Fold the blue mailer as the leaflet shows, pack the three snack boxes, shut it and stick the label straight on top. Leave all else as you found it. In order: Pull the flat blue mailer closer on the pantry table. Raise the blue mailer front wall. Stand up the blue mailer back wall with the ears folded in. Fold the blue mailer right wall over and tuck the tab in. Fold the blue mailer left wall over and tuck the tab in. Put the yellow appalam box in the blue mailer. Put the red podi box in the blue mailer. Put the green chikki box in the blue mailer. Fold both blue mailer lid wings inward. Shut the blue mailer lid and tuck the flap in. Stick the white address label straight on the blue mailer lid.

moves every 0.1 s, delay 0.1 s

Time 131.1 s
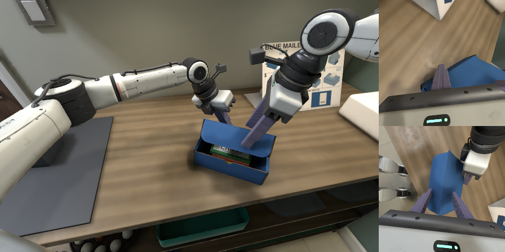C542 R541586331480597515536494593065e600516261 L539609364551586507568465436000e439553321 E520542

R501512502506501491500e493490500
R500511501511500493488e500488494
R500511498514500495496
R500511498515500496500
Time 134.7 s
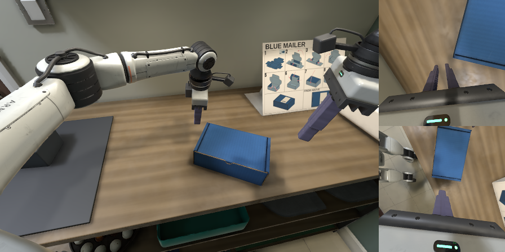C542 R575578321490599504536499593000e611512248 L505611378492597523485522404027e447540322 E520542

R525500499499500499500 L469504510500525526503
R514500499e501497498 L469502510499524526500
R504500500500500499500e499496499 L469501511497524526500
L469498511496523527500
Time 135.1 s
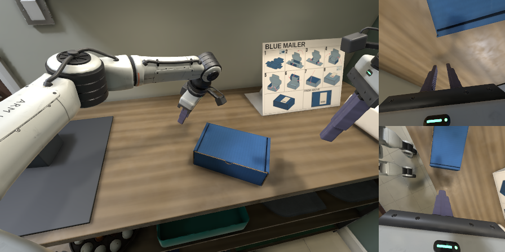C542 R584578320491600503536500593000e612512247 L491613382466589531443507418030e452540321 E520542

L470494512495522528500
L473490512494521528500
L474488511493520529500e514496497
L476485510492519530500e515496497
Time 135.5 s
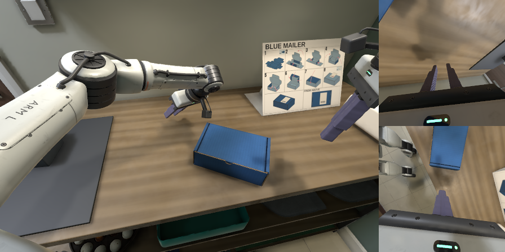C542 R584578321492600503536500593000e612512247 L480610387445574539425477438030e456540321 E520542

L479482510491517530500e513501497
L482482508490516530500e511502497
L485481507489514530500
L488477506488511531500
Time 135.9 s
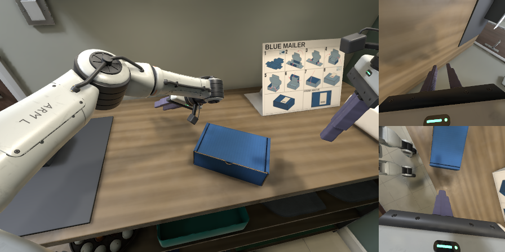C542 R584578321492600503536500593000e612512247 L470603391428550548432436465030e462539320 E520542

L490474504488509532500
Re500499500 L492472503488508533500e512510496
L494472503488506533500e509513497
L496476502490504528500e507510498
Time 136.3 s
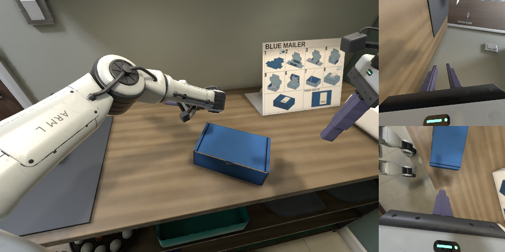C542 R584577321492600503536500593000e612512247 L465591394418521553468406488030e468542318 E520542

L499481501493502521500e504507498
L499489500496501512500
L500497500
hold
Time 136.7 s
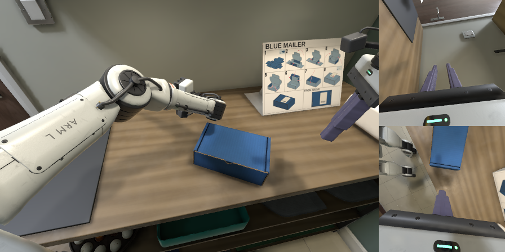C542 R584577320492600503536500593000e612512247 L464583394416500555500400500030e470545317 E520542

hold
B500500501
B500500508
B500500522
R499500500 L498500500 B500500538
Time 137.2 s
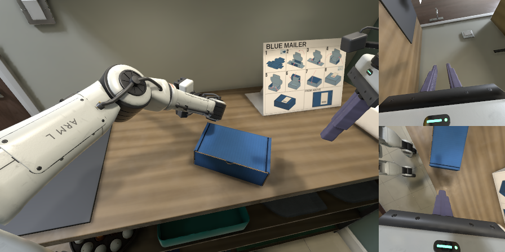C542 R584577321492600504536500593000e612512247 L464583394416500555500400500030e470545317 E520542

R498500501 B500500551
L498500500 B500500561
L499500500500499500500 B500500567
L499500500 B500500569
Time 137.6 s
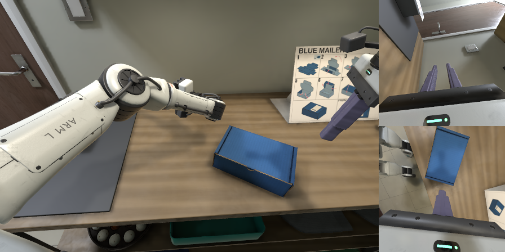C542 R583577321492600503536500593000e611512250 L464583394416500555500400500030e467545316 E520542

R499500500 B500500567
B500500562
R500500500 B500500553
R501500500 B500500541
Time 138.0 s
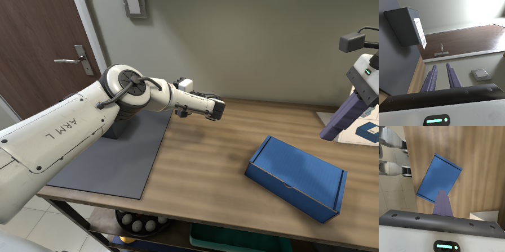C542 R583577321492600503536500593000e612512247 L464583394416500554500400500030e470545317 E520542

B500500527
R501500499 L502500500 B500500512
R502500499 L503500500
L502500500500501500500
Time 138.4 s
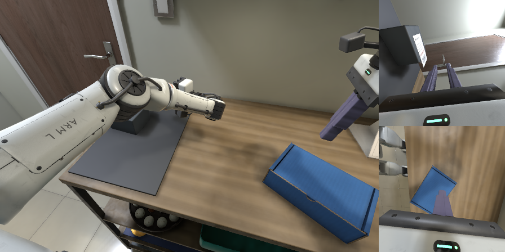C542 R584577321492600503536500593000e613512247 L464583394416500554500400500030e471545317 E520542

hold
hold
L500500500
hold
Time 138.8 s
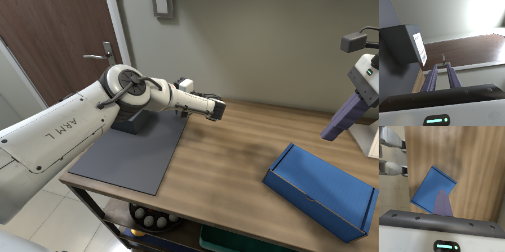C542 R584577321492600503536500593000e612512247 L464583394416500555500400500030e470545317 E520542

hold
L500511500
L500523500
L499533500e505532495
L498536500500500500497e505537492
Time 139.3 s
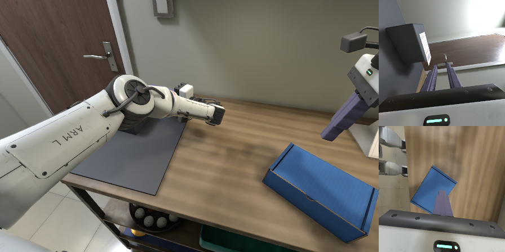C542 R584577321492600503536500593000e612512247 L464589394416500555500400500030e471549316 E520542

L494529502e502530493
L490517506500500500494e497519496
L486507509
L485503511500501500496
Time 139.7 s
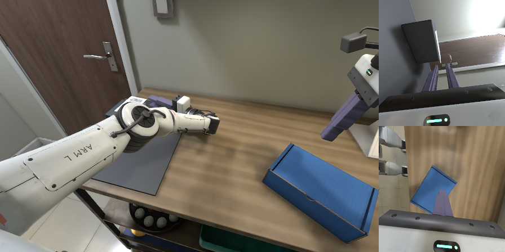C542 R584577321492600503536500593000e612512247 L461600396416500554500400500024e472562313 E520542

L484500511
L483500511
L486499510
L489500507
